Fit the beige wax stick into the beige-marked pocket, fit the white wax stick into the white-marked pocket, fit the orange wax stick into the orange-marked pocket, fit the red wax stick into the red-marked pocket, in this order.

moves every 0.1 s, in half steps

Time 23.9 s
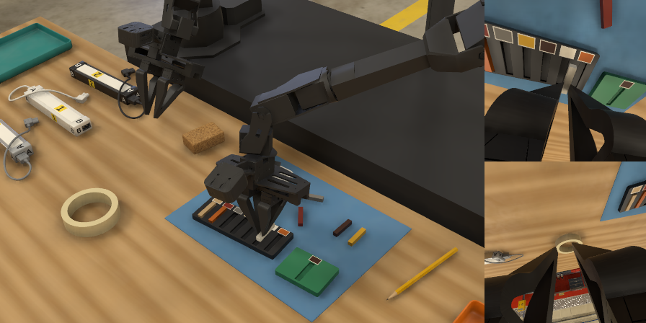C539 R448668497465581452576495436020 L494690439494597477581491442007

L485492510
L487488506
hold
hold
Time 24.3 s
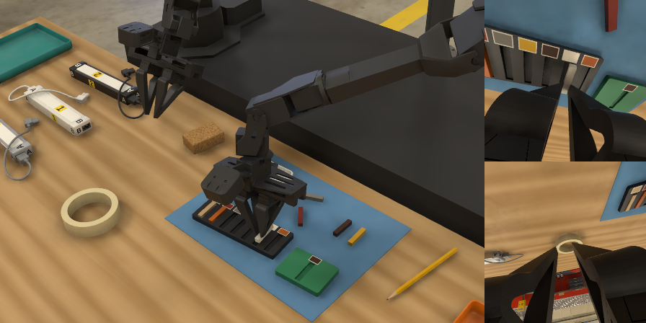C539 R448668497465581452576495436020 L494691440496597476581489442007

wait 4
L486490504501500504500
L486496504500500502500
L484498500
L485496496
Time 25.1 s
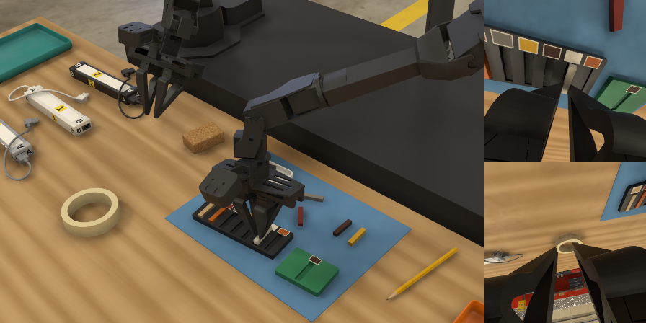C539 R448668497465581452576495436020 L493693440497597476581489442007

L485494494
L485494494
L485488494501498508500
L487490494502498512500
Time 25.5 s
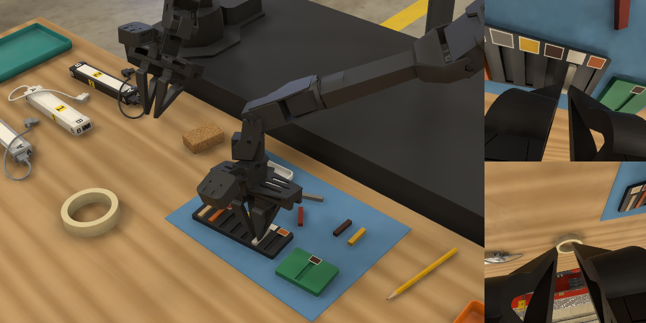C539 R448668497465581452576495436020 L492693440496597476581489442007

L489488494503500518500
L493484497501500520500
L494482501501500520500
L496482503500500516500
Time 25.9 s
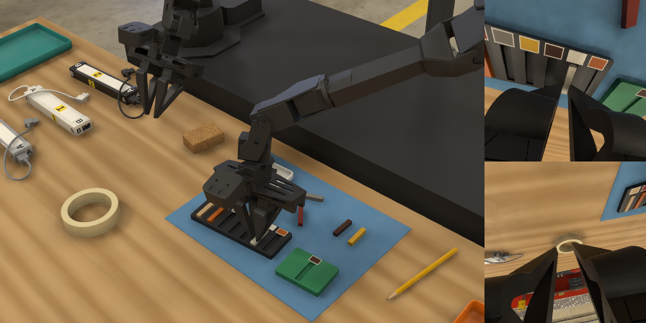C539 R448668497465581452576495436020 L492694440490597477581495442007

L496482503502500512500
hold
hold
L496482503501500504506
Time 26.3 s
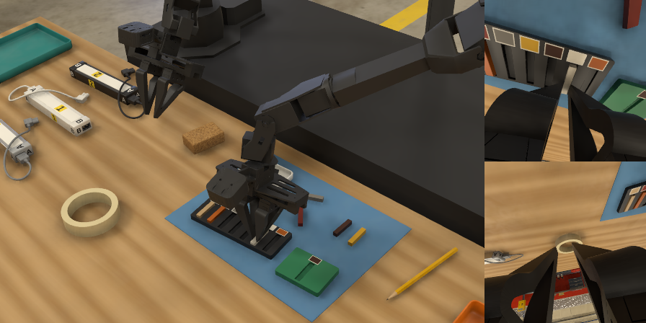C539 R448668497465581452576495436020 L492694440487596477581498442007

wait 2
L496482503
L492472503501500506500
L484454502499500508500
L482440503500500510500
L481426505
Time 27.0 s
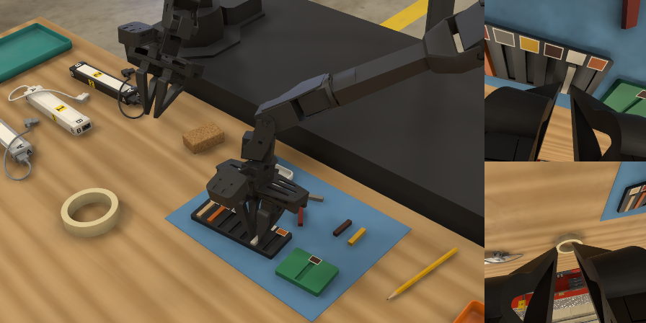C539 R448668497465581452576495436020 L492693440487597477581497442013

L472428512500500510506
L459442524499502508500
L444458541497502507500
L428476556497502505500
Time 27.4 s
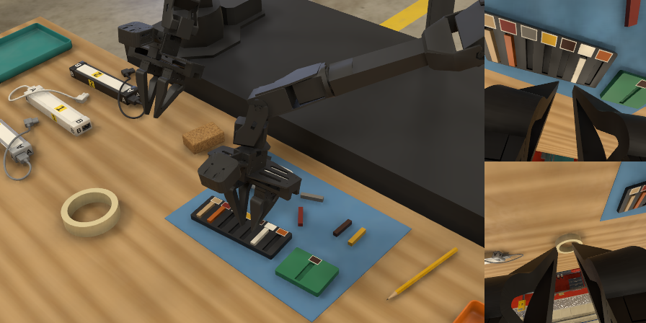C539 R448668497465581452576495436020 L488687442486596476582498442019

L423486563497502505500
L424484560497502507500
L441488550
L463494536497500507500
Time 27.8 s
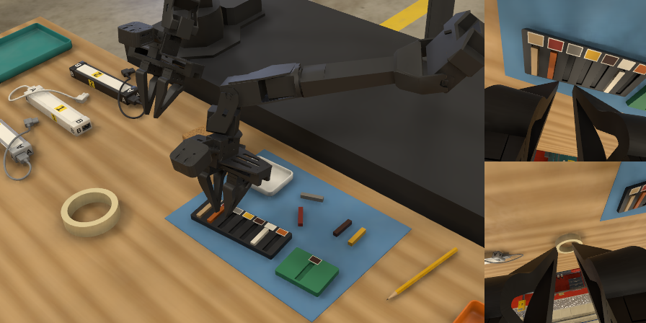C539 R448668497465581452576495436020 L477688451485596475581497441019

L480494525
L487492518499498506500
L488488514
hold
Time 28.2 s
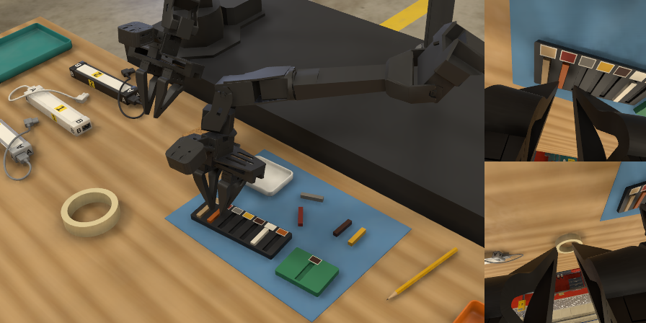C539 R448668497465581452576495436020 L476691454485595474581497442019

hold
hold
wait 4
L488488502
L484496502
